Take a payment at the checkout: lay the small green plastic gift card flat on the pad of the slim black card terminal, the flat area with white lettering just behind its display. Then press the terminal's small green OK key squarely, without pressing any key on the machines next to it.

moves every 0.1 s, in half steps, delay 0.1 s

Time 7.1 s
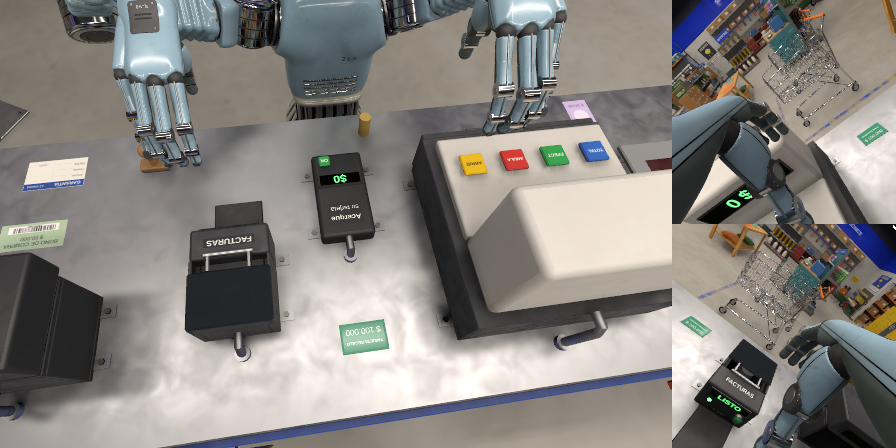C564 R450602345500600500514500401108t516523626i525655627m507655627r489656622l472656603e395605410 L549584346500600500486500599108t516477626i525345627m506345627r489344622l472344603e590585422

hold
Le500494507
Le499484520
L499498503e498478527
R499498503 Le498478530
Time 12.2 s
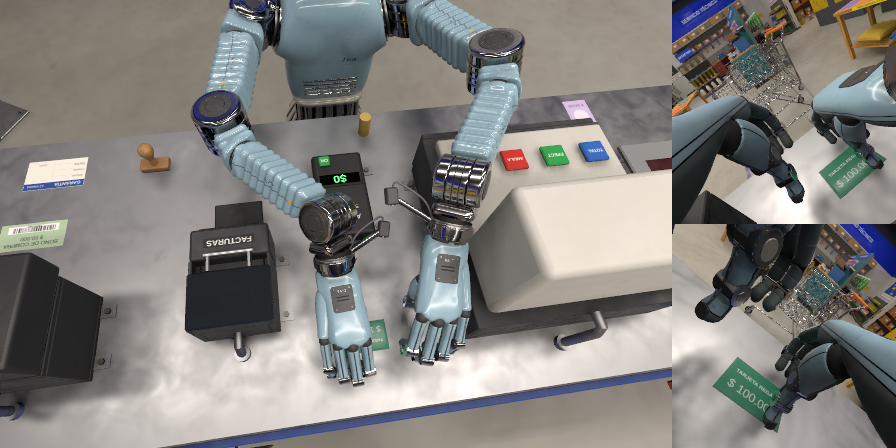C564 R512669279501600498518498402058t516551628i525626627m506626627r489628622l472631606e452633371 L534652285486599498507503600054t516446628i525376627m506375627r489375622l473372606e574615392

R498524501500496500500
R498526501
R497530499501498502500t500505500i500495500m500495500r500495500l500495500
R497530502
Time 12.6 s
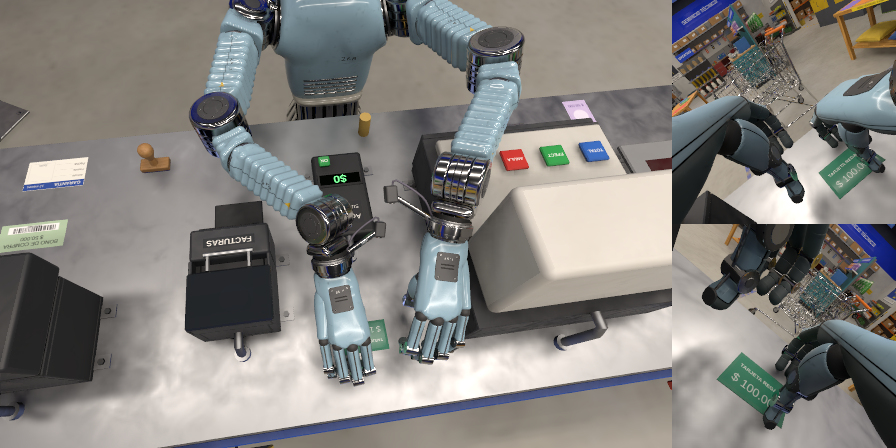C564 R512671279501600498521498402059t516551628i525627627m506626627r489628622l472631606e450634371 L534651285486599498508503600054t516446628i525376627m506375627r489375622l473372606e574615392

R495530503t500505500r500495500l500495500
R495530503t500505500i500494501m500496501r500496500l500496500
R495530503t500505500
R495530503t500502500i500498500m500499500
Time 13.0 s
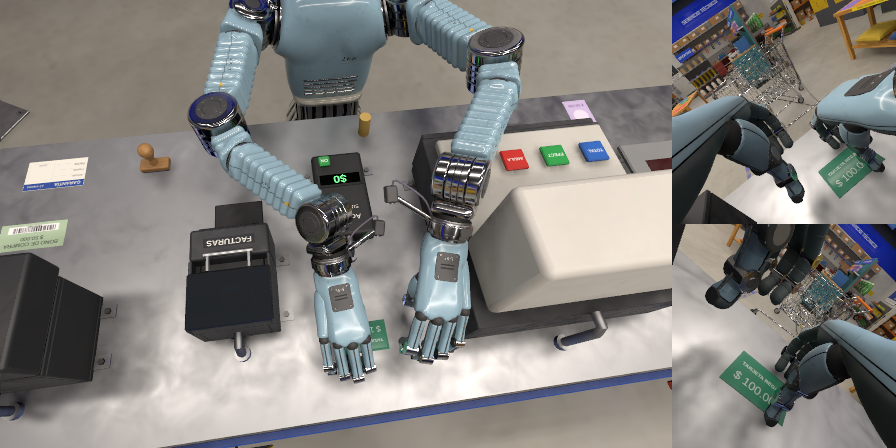C564 R512671280501600498522498402052t516554628i525624627m506622627r489622622l472625606e449635371 L534651285486599498507503600054t516446628i525376627m506375627r489375622l473372606e574615392

R495530503t501504500i500497500m500499500r500499500
R494530506t501505500i500497500m500498500
Ri500496501
Rt500504500i500496501m500497500
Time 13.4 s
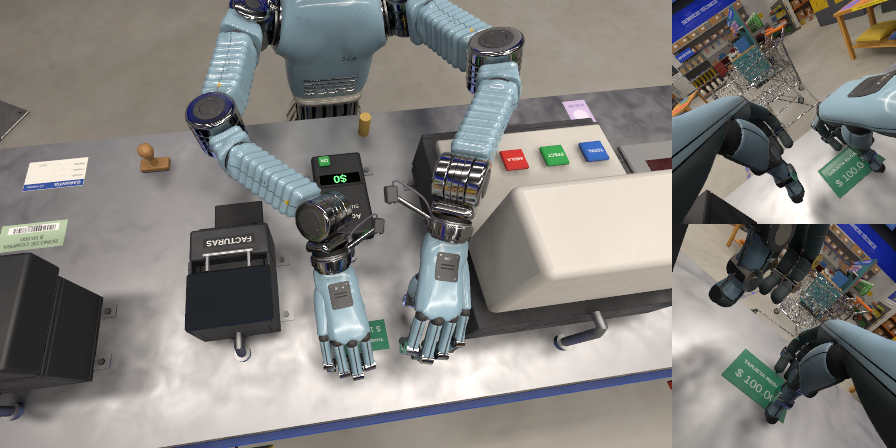C564 R512671281501600497522497402047t516558627i525622627m506621627r489620622l472623606e448635371 L534651285486599498507503600054t516446628i525376627m506375627r489375622l473372606e574615392

hold
hold
R497520502501500502500i500496500r500495500l500495500
R495512503498500501500m500499500
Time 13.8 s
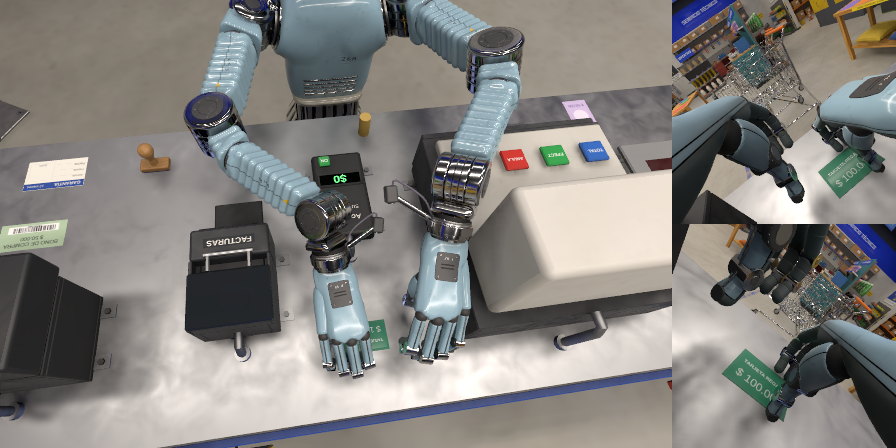C564 R512671281501600497522497402044t516559627i525621627m506618627r489620622l472623606e448635371 L534651285486599498508503600054t516446628i525376627m506375627r489375622l473372606e574615392

R495512503
R495510503496502500500i500498501m500498500
R496510505493502500500r500497500l500497500
R496510505490500499500e479502504 L500500500
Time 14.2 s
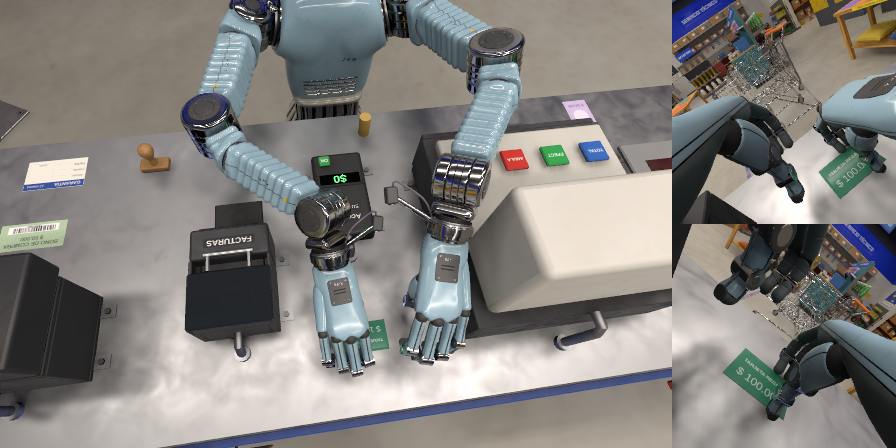C564 R512670281501600495522495402041t516561627i525618627m506619627r489615622l472618606e446635371 L534651285486599498507503600054t516446628i525376627m506375627r489375622l473372606e574615392

R495508508482500497500
R495506510473500496500
R494506513471500495500
R496508512473500496500t500501500
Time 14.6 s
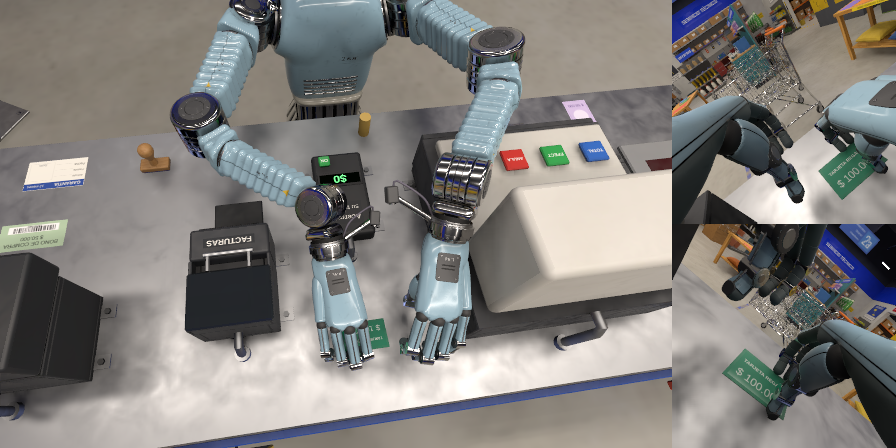C564 R511670282503599484521484404040t516561627i525618628m506619628r489613622l472615606e440636372 L534651285486599498508503600054t516446628i525376627m506375627r489375622l473372606e574615392

R497510507484500498500t500501500i500498500m500497500r500502500l500502500
R498512504r500499500l500499500
Rl500498500
hold
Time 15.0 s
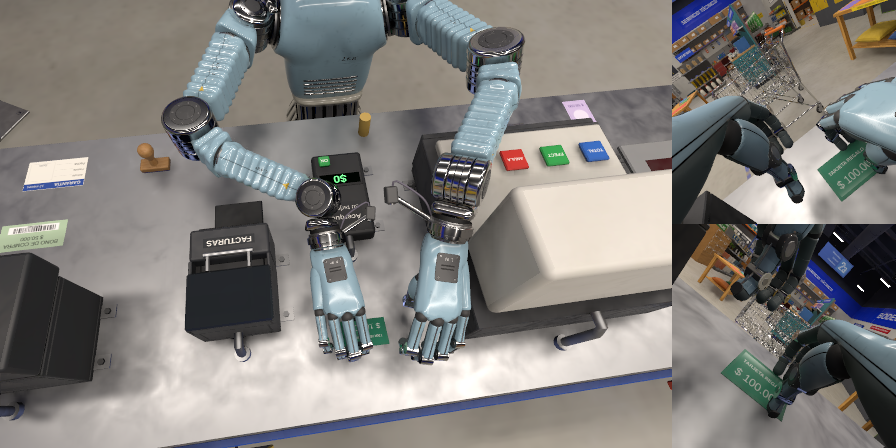C564 R511668284505595469521469407037t516564627i525617628m506617628r489613622l472616606e435639373 L534651285486599498508503600054t516446628i525376627m506375627r489375622l473372606e574615392

L497502499
L483512496
L468524494
L457544492500502500500
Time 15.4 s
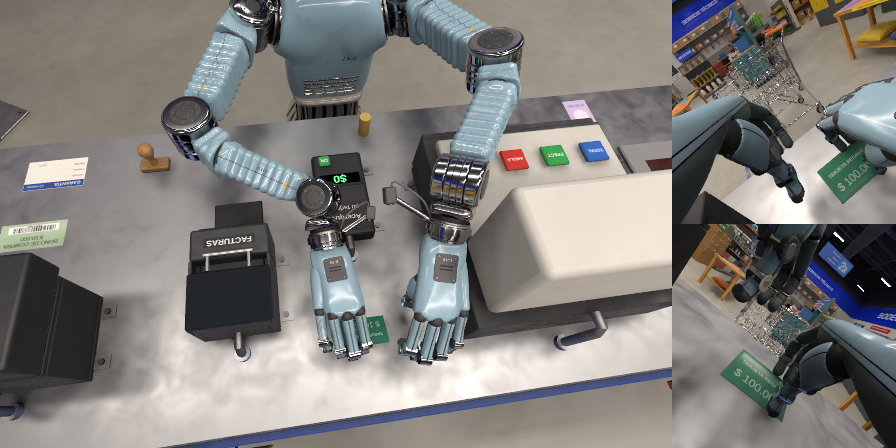C564 R511669284505595470521469407035t516564627i525616628m506616628r489612622l472614606e435639373 L533652285486599498508503600054t516446628i525376627m506375627r489375622l473372606e573615392

L454560491
L470564493500502500500
L486556497e496520493
L497540499e501512497
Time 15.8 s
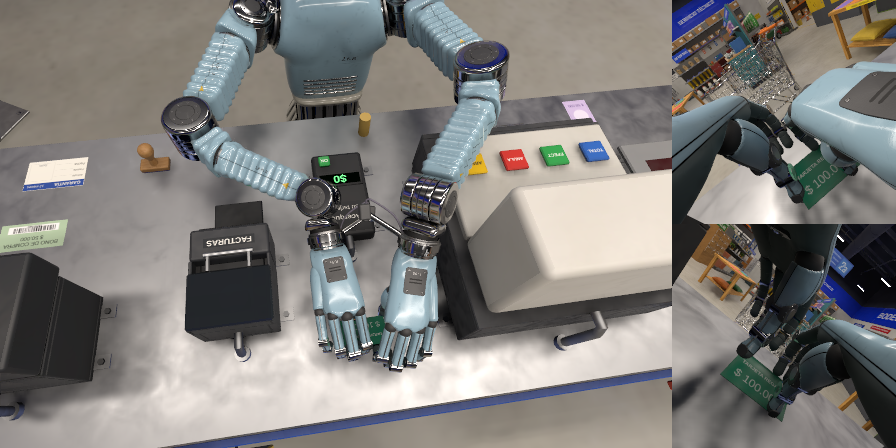C564 R511669284505595470521469407035t516564627i525616628m506616628r489612622l472614606e435639373 L524664283486599499509503600054t516446628i525376627m506375627r489375622l473372606e569620389

L500524500t500494500i500506500m500506500r500506500l500506500e502506499
L499510503t500488499i500512500m500512500r500512500l500512500
L499504506i500512500m500512500r500512500l500512500
L500500504t500491499i500505500m500505500r500505500l500505500
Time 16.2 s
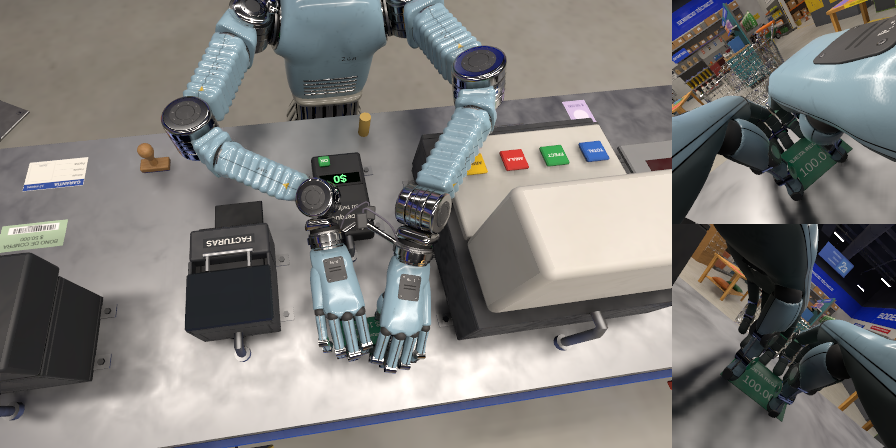C564 R511669284505595470521469407035t516564627i525616628m506616628r489612622l472614606e435639373 L524670283486599499509503600043t516441628i525382627m506381627r489380622l472378606e569622388

Rt500501500i500498500m500498500r500503500l500504500 L499500506t500496499i500498500m500504500r500504500l500504500
L497500507t500501500i500500499m501500500r500504500l500503500
L497500507t500498500i500504500m500501500l500504500
Rt501496500i500503500m500502499r500505500l500505500 L499500506t500495499i500507499m500502499
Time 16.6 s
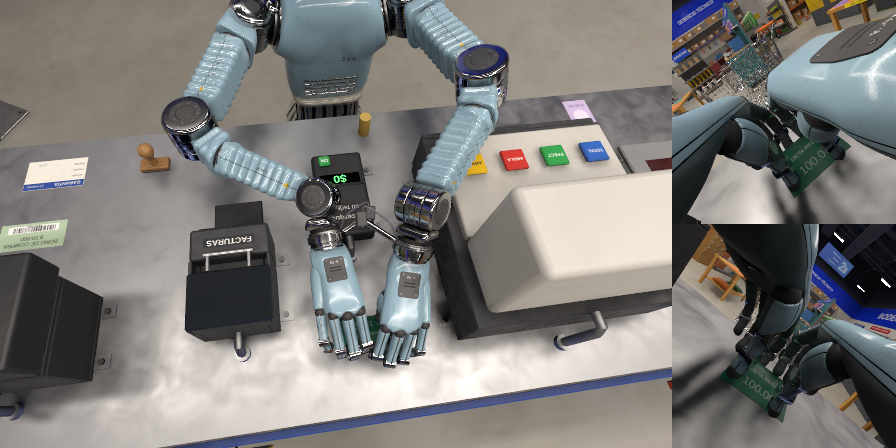C564 R511669284505595470521469407035t516564627i525615627m506616628r489613622l472616606e435639373 L524670284486599499509503600033t516434627i525382628m506388627r489387622l472385606e570621389

Rt500489501i500510501m500509500r500511500l500511500 L500500504t500491499i499509499m500503499
R493506497t500485501i500514500m500511500r500515500l501510499 L499500506
R489500498t500484501i500512500m500512500l500511499 Lt500492499i499509499m500504500r500503500l500503500
R473492496500502500500t500486500 L499500503t500492499i500507500m500505500r500504500l500504500
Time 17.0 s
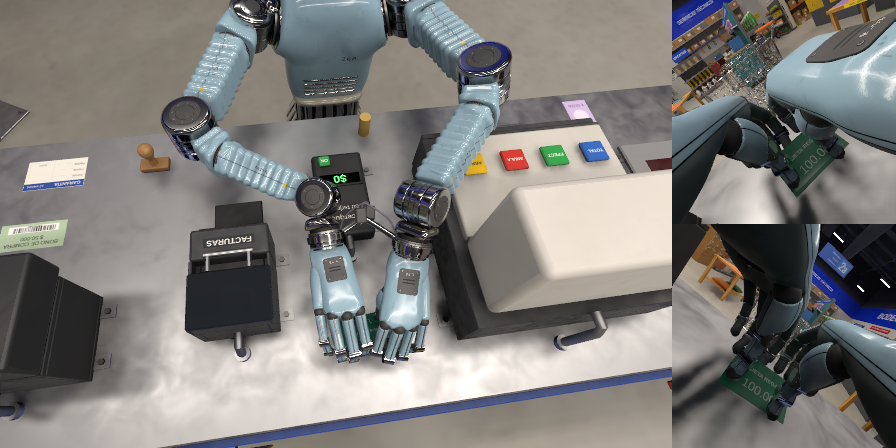C564 R511668284505595470521469407048t516558628i525623628m506623628r489624623l472627606e435639373 L523669286486599499509503600024t516430626i524388627m507390626r489390622l472388606e571620389

R457482497502504499500t500490499l500504500 L499500503i500506500r500505500l500504500
R444468498t500494499 L500500504t500494500i500505500m500503500r500504500l500503500
R436456501503502501500t500501500e456466516 L500500504t500498501m500502500r500503500l500503500
R436446503504504500500t500503500e456456521 L500500504t500502501i501500500r500502500
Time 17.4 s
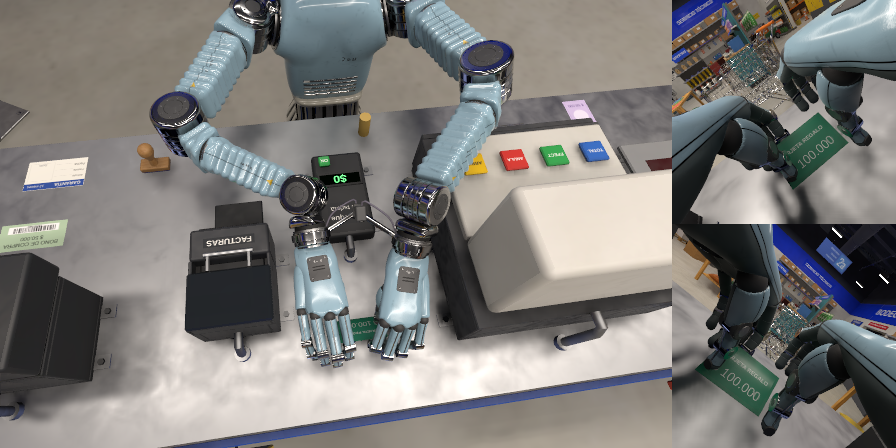C564 R502664283505595470519470407068t516545628i525630628m506630627r489630622l472633606e429637375 L523669286486599499509502600011t517422626i524394627m507395626r489395622l472392606e572620390

R439438508504504500500e461460520 L500500504t500498498i500505499m500505500r500506500l500506500
R449432516504504500500e467466519 L500498504t500496498m500505500r500506500l500506500
R456430521504504500500e471460521 L499498503t500497499i500504500
R465430523503504501500e477460520 L500496504
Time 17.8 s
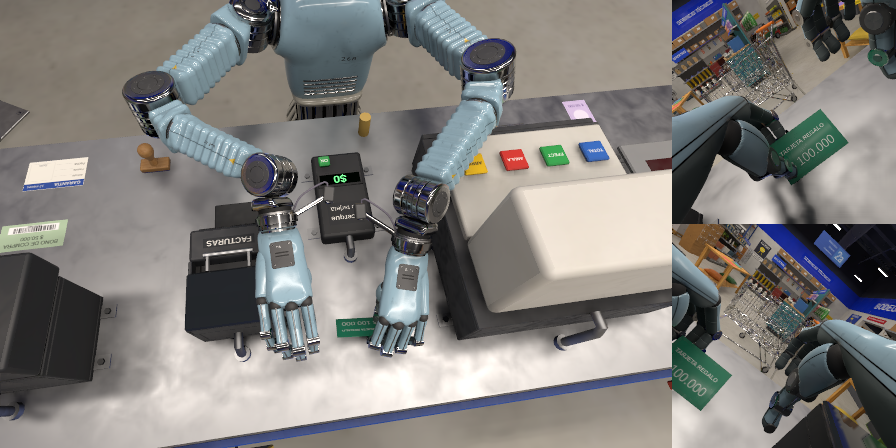C564 R490653285505596473517472405066t516548628i525630628m506630627r489630622l473633606e420629379 L523669287486599499509503600007t517421625i525397626m507398626r489400622l472397606e573619390

R473434525503504501500 L499498506t500501500r500501500l500501500
R482450521 L500500504t499500500l500501500
R487458518503502501500 L500498504r500501500
R493470514 Lt500502502i500504501m500504501r500503500l500503500
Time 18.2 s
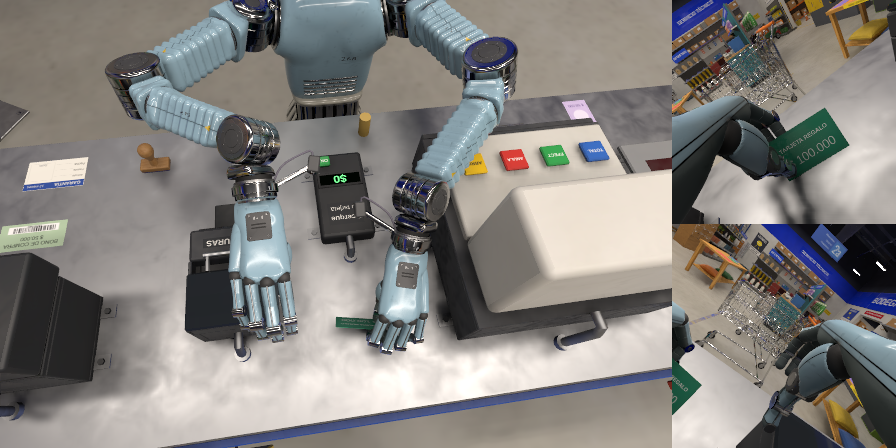C564 R483638290504597475514475404065t516548628i525630628m506630627r489630622l473633606e416621383 L523669288486599499509503600003t516419625i525399627m507401626r489403622l472400606e573619391

R497484509 Lt500500501
R498494504 Lt500505501i500504501m500504501
Lt500499500i500505500m500503500
Lt501495498i500502499m500501499r500503500l500503500
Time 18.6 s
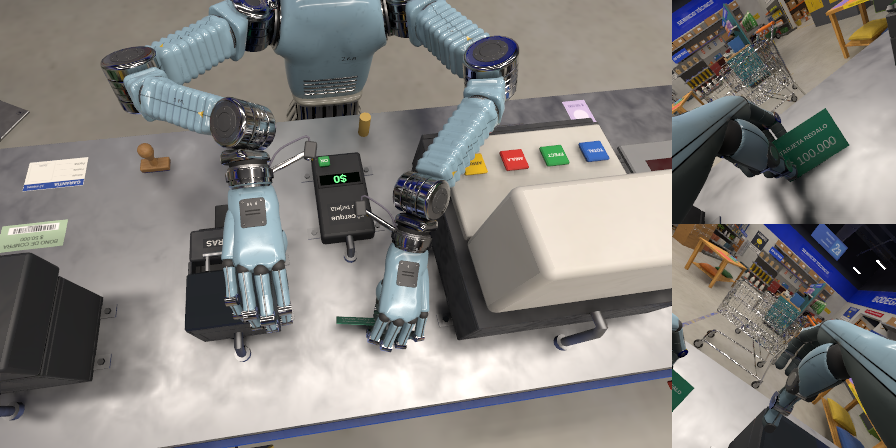C564 R482634292504597476514475404065t516548628i525630628m506630627r489630622l473633606e416619384 L523668288486599499509503600001t516422627i525403628m507405627r489406622l472403606e574618391

Lt501489497i499503498m500501499r499500500l501500500
R501500502 Lt501488496i499504498m500502499r500503500l500503500
Lm499503499
L498496501t501489496i499509499m499508499l500503500
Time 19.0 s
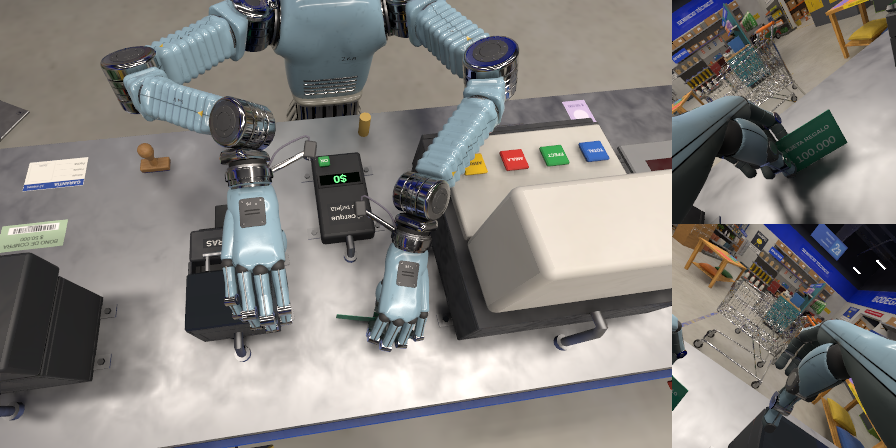C564 R482633292504597476514475404065t516548628i525630628m506630627r489630622l473633606e416619384 L523668288486599499509503600000t516418625i525405627m507405627r488407622l473404606e574619391

L499488503i499509498
L499474503501500502500
L500458504503498501500m500507498
L499444517504496500500
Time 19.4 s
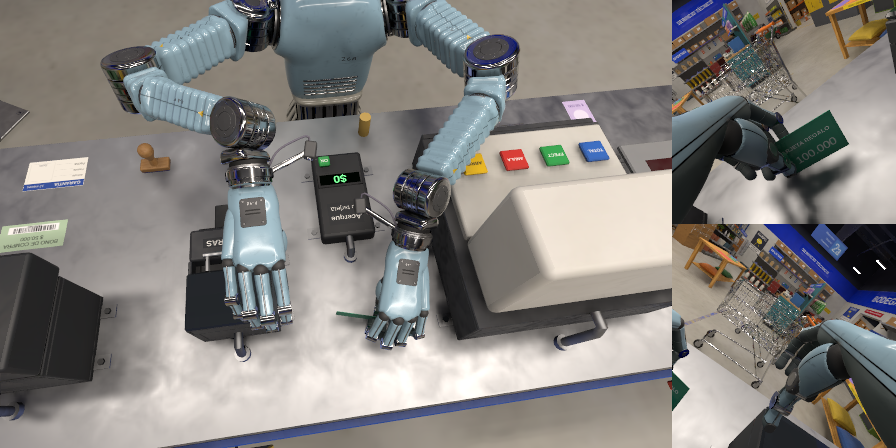C564 R482634292504597476514475404065t516548628i525630628m506630627r489630622l473633606e416619384 L523667289486599499509503600000t516418625i525407627m506406628r489409622l472407606e574618391

L494432535504496500500
Re500498500 L493434556504496500500e521446529
L491448579504496500500e533442541
L489466597504494500500
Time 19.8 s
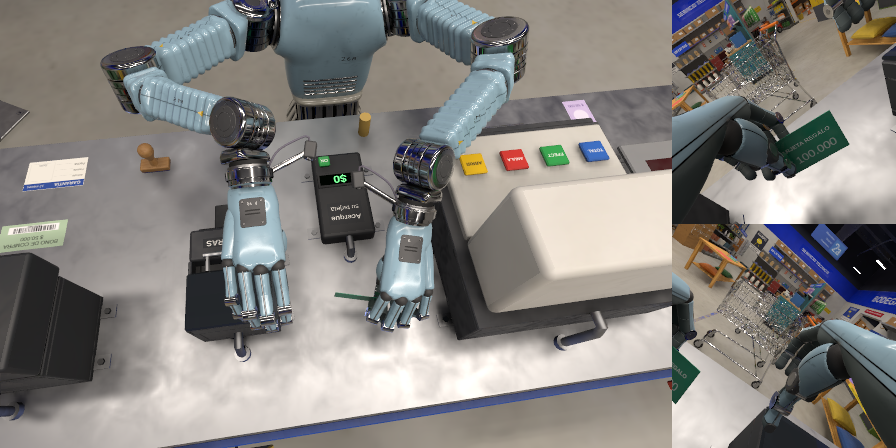C564 R482634292504597476514475404065t516548628i525630628m506630627r489630622l473633606e416619384 L522653296486599501506500600000t516418626i526407627m507406628r489409622l473407606e576609395

L489482605507494500500
L488494607507496500500
L488504607507496500500e530470540
L489510602509494499500
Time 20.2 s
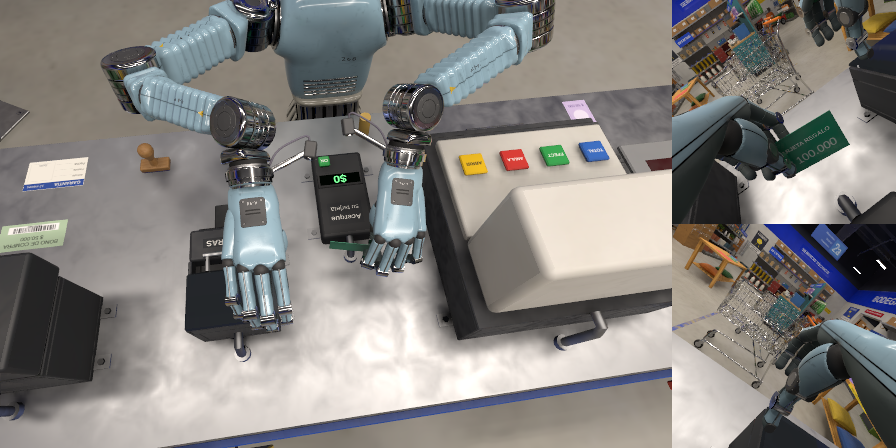C564 R482633292504597476514475404065t516548628i525630628m506630627r489630622l473633606e416619384 L520648318486599503502497600000t516418626i526407627m507406628r489409622l473407606e585600404

L490516595509494499500
L491520582
L493522564504498500500
L495520544504498500500
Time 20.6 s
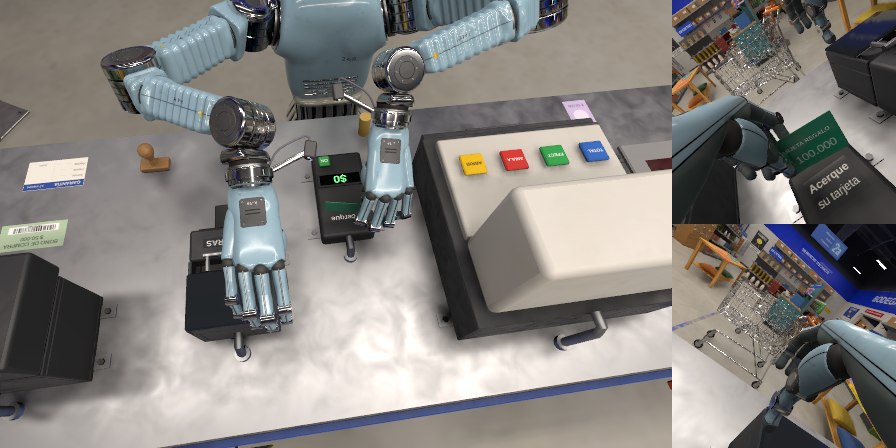C564 R482634292504597476514475404065t516548628i525630628m506630627r489630622l473633606e416619384 L518650336486599506498493600000t516418626i526407627m507406628r489409622l473407606e590596411

L494516528
L498512516504500500500
hold
hold
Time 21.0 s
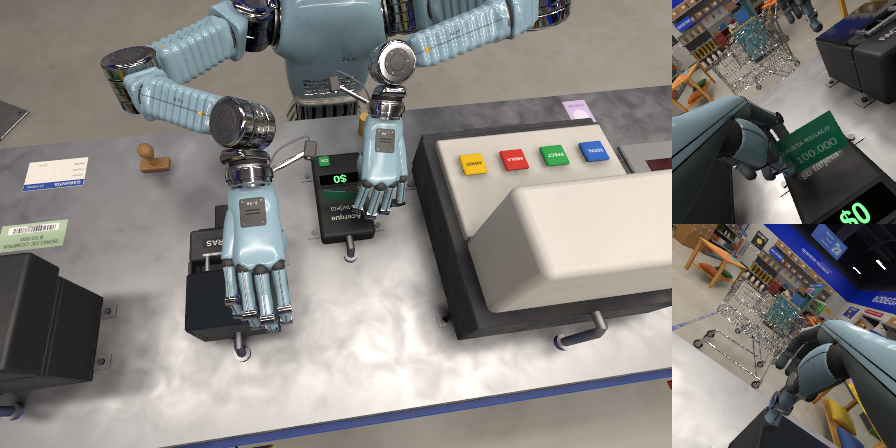C564 R482634292504597476514475404065t516548628i525630628m506630627r489630622l473633606e416619384 L517654345486599508497491600000t516418626i526407627m507406628r489409622l473407606e591596412

hold
L498504501m499508497
L497510499
L497516499e495500496
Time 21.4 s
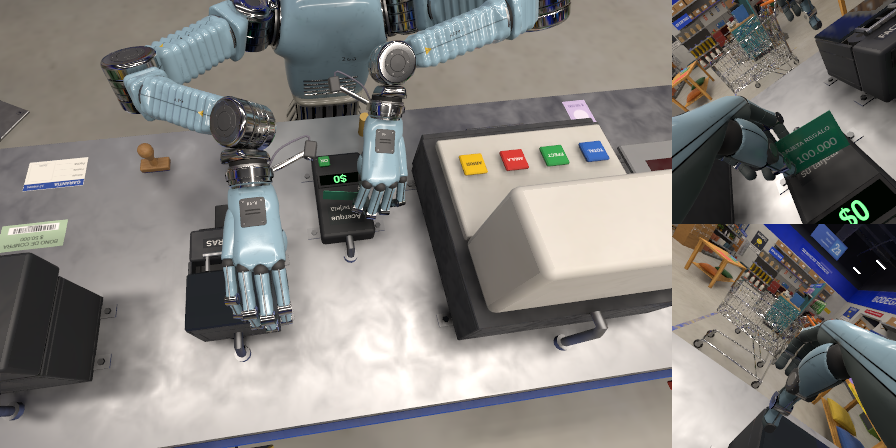C564 R482633292504597476514475404065t516548628i525630628m506630627r489630622l473633606e416619384 L517655345486599509497490599000t516418626i526407627m507406628r489409622l473407606e591596411

L498518501
L498514501
L500510500
hold
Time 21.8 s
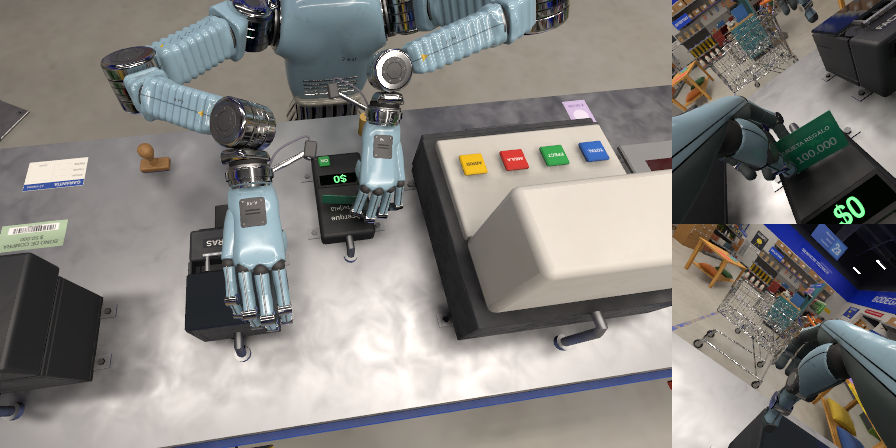C564 R482634292504597476514475404065t516548628i525630628m506630627r489630622l473633606e416619384 L516659345486599509497490599000t516418626i526407627m506407628r489409622l473407606e590597411

Lt501491497i498505499m500505498
L502502499t500497499i499502499m500502499
L501502494t500501500i500499500m500499500r500499500l500499500
L503502493t500503501i501497500m500497500r500496500l500496500
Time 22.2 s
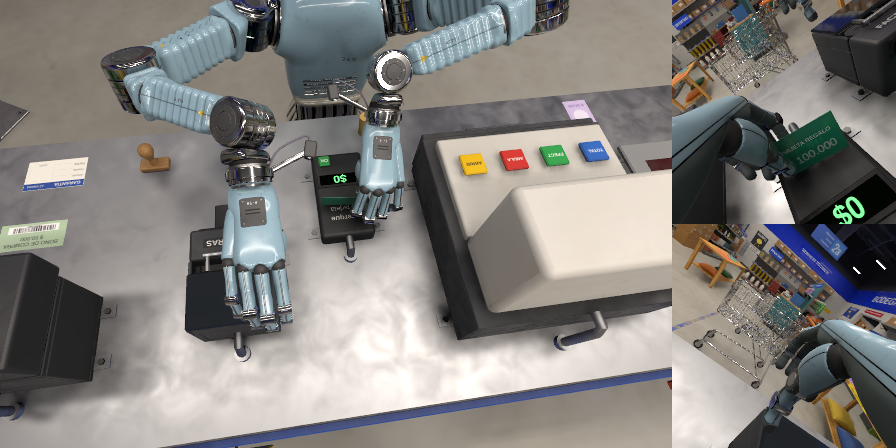C564 R482633292504597476514475404065t516548628i525630628m506630627r489630622l473633606e416619384 L516659344486599509497490600000t516419626i525407627m507407627r489409622l473407606e590597410

R500500500 L503502493t500503501i500495500m500495500r500494500l500494500
L501502494496500500500t500511502i501485499m500483499r500487500l500483500
L501500494493500500500t501523500i499475499m500479500r500474500l498474501
L501500494493500500500t501522501i499477500m500476500r500476501l500480501
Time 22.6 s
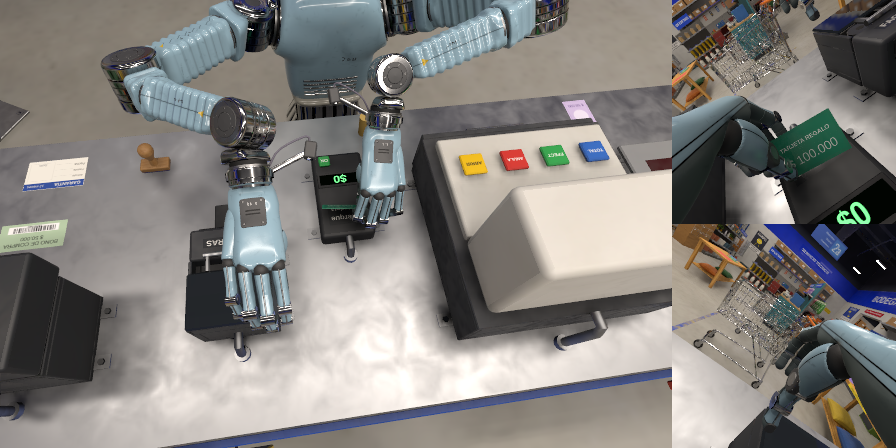C564 R482634292504597476514475404065t516548628i525630628m506630627r489630622l473633606e416619384 L516659343486599508497491600008t516424627i526400627m507399627r489403622l472400606e590598410

L501500497491500501500i499485500l501486499
L501500497491500501500t500505500r500491499l501491499
L501500497493500500500r500495499
L501502497492500498500
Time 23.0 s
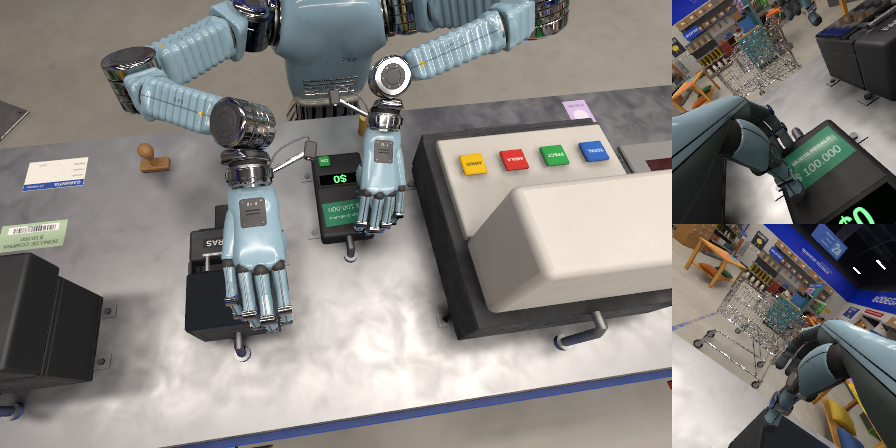C564 R482634292504597476514475404065t516548628i525630628m506630627r489630622l473633606e416619384 L517660342486599503497497600052t517445628i525377627m507377627r489379623l472378607e591599410

L501500497492500498500
L501500494
L501500494
L501500494
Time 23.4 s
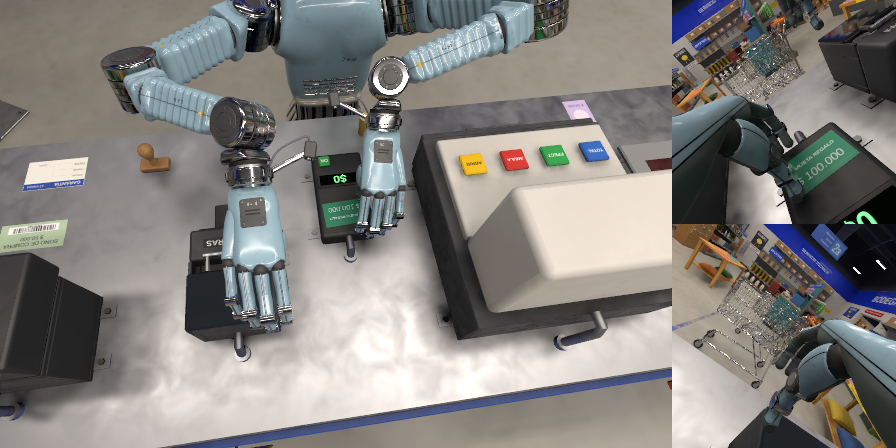C564 R482634292504597476514475404065t516548628i525630628m506630627r489630622l473633606e416619384 L517660340487599497497503600054t516446628i525376627m507376627r489375622l472373607e591600409

hold
L500498496
L501498494
L501494494
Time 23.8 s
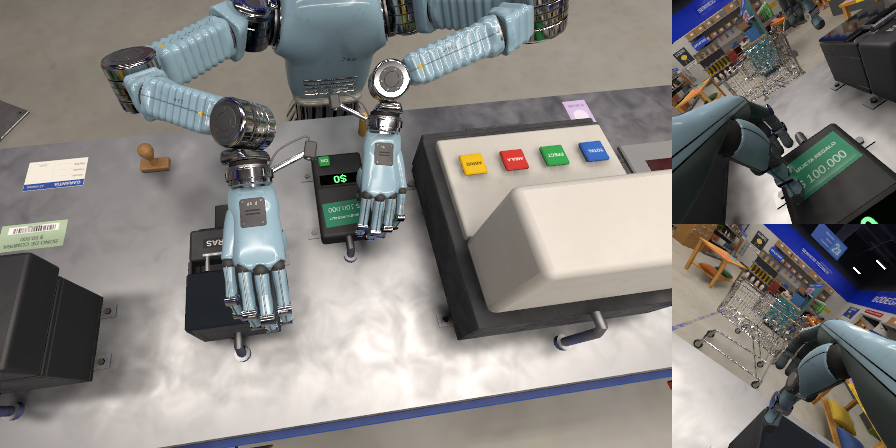C564 R482634292504597476514475404065t516548628i525630628m506630627r489630622l473633606e416619384 L517660339487599497497502600054t516446628i525376627m507376627r489375622l472373607e591600409

L501490494
L498482497
L495476503499500498500e494484506
L484466520498502494500e485474507
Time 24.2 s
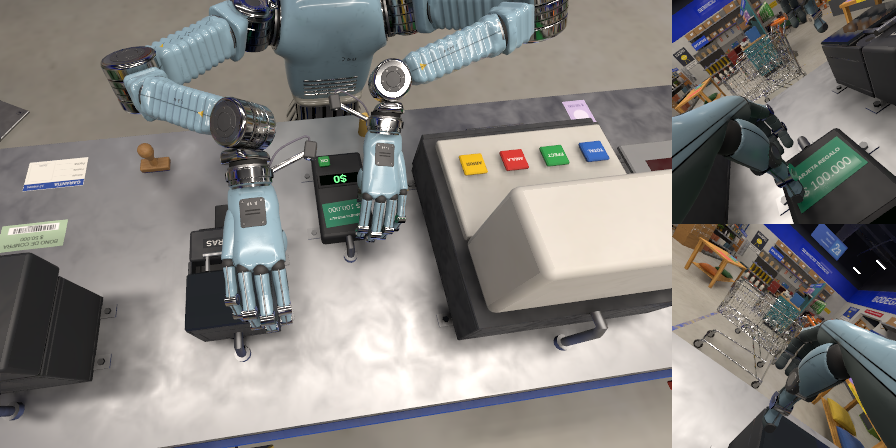C564 R482634292504597476514475404065t516548628i525630628m506630627r489630622l473633606e416619384 L517658338486599497497502600054t516446628i525376627m507376627r489375622l472373607e590599409

L468458535497504492500e477464508
L456464547497504492500
L452474555499504491500
L451484557499504491500
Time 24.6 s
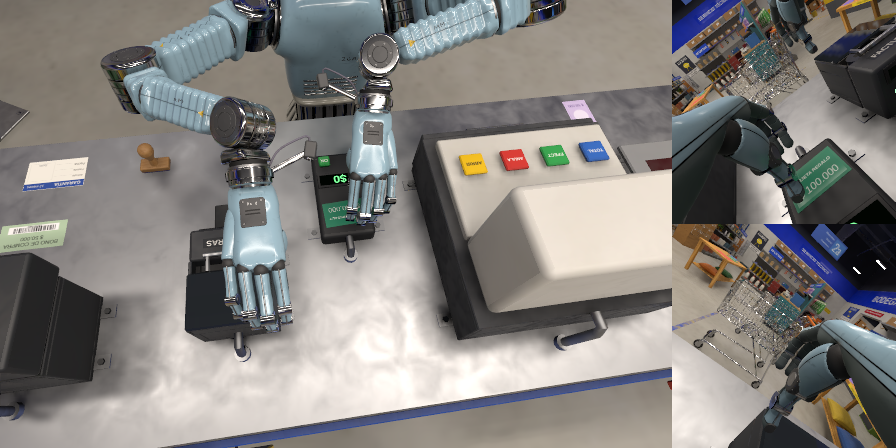C564 R482634292504597476514475404065t516548628i525630628m506630627r489630622l473633606e416619384 L513651343490599496499504600054t516446628i525376627m507376627r489375622l472373607e586593411

L451494557499504491500
L456500554500504493500
L464506547500504493500e460478497
L477508534
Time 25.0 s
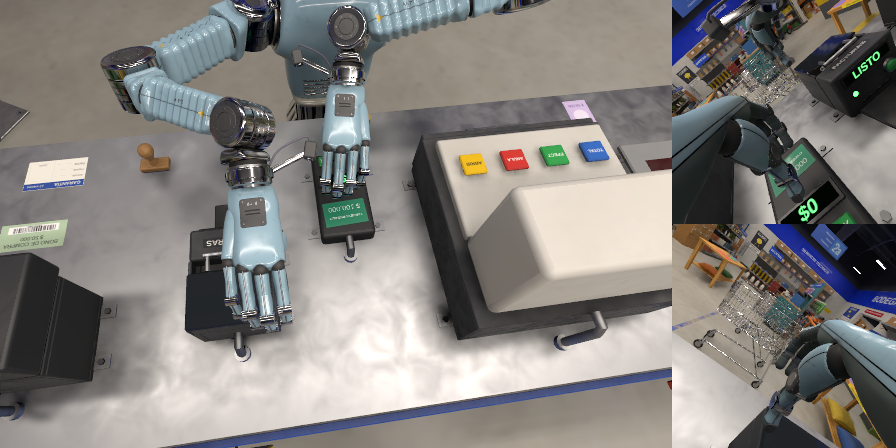C564 R482634292504597476514475404065t516548628i525630628m506630627r489630622l473633606e416619384 L501648356497600495502505600054t516446628i525376627m507376627r489375622l472373607e577587409

L487504520501502497500
L495502510
hold
hold
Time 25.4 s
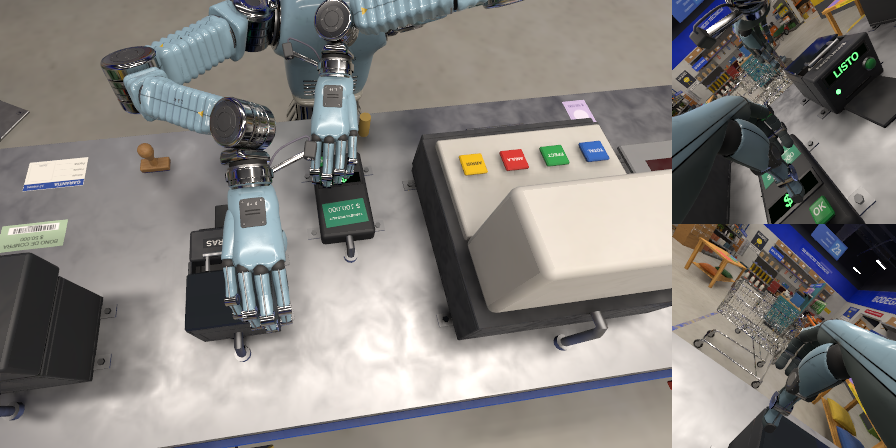C564 R482634292504597476514475404065t516548628i525630628m506630627r489630622l473633606e416619384 L498650361500600495504505600054t516446628i525376627m507376627r489375622l472373607e573585409

hold
L501510502
L500522504
L500532504
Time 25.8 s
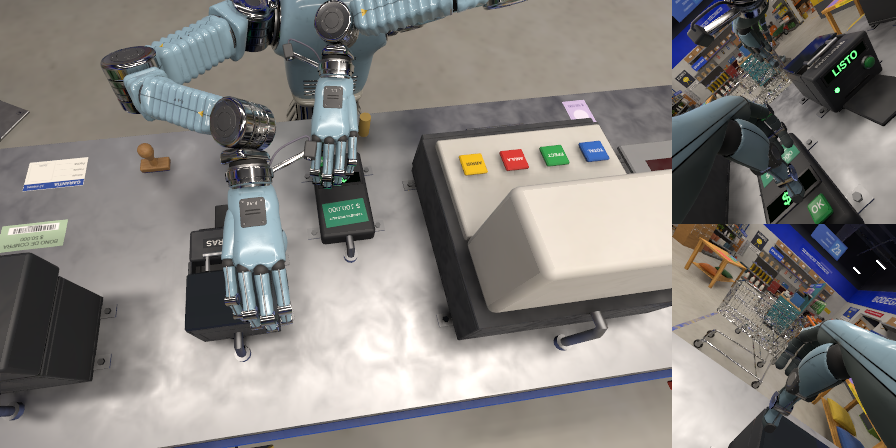C564 R482634292504597476514475404065t516548628i525630628m506630627r489630622l473633606e416619384 L498651362500600495504505600054t516446628i525376627m507376627r489375622l472373607e573585409

L500536504
L501530502
L500520500
L501514502
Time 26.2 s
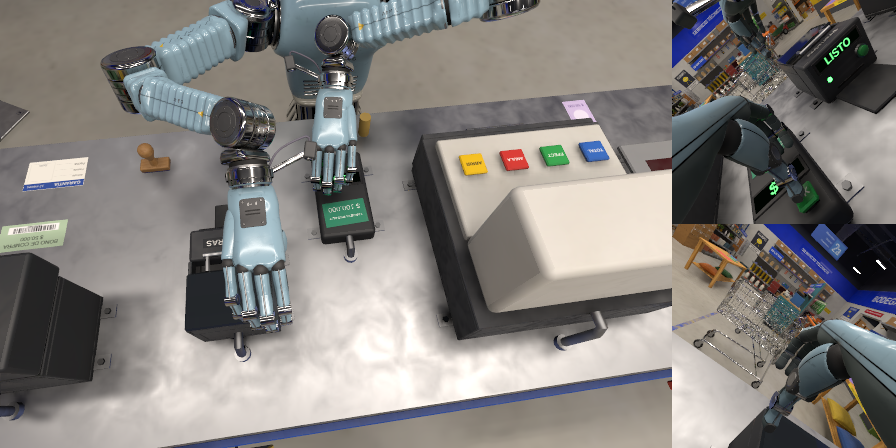C564 R482634292504597476514475404065t516548628i525630628m506630627r489630622l473633606e416619384 L498658362500600495504505600054t516446628i525376627m507376627r489375622l472373607e572588406

L501514502
L501512502
L500514500
Le493500497
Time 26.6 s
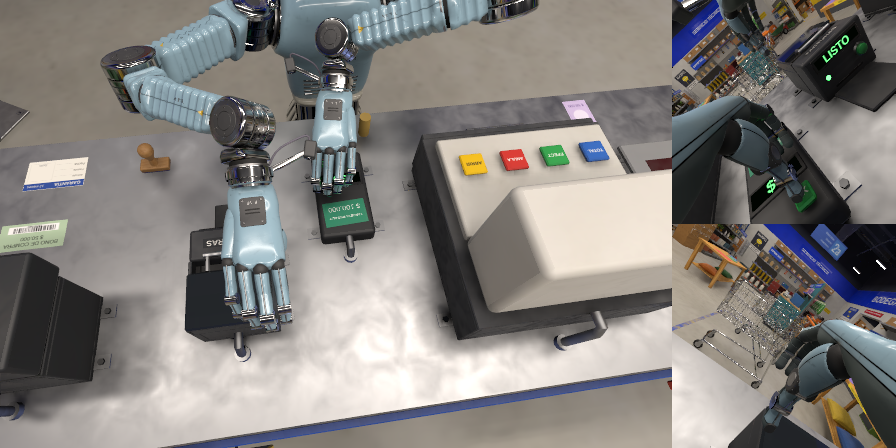C564 R482633292504597476514475404065t516548628i525630628m506630627r489630622l473633606e416619384 L498659362500600495504505600054t516446628i525376627m507376627r489375622l472373607e571589405

L501512502
L501504502
L503492501
L507470500
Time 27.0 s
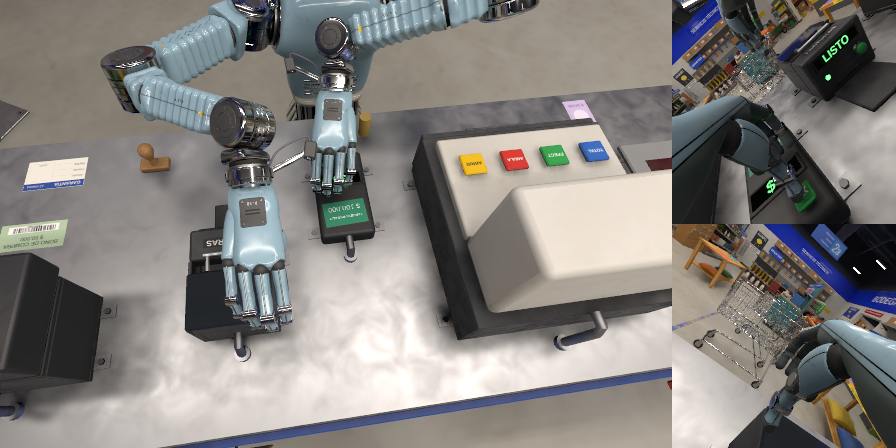C564 R482634292504597476514475404065t516548628i525630628m506630627r489630622l473633606e416619384 L498658362500600496504504600053t516446628i525376627m507376627r489375622l472373607e571588405

L514446500
L525430498
L536426496e542480547
L544428495e547484551
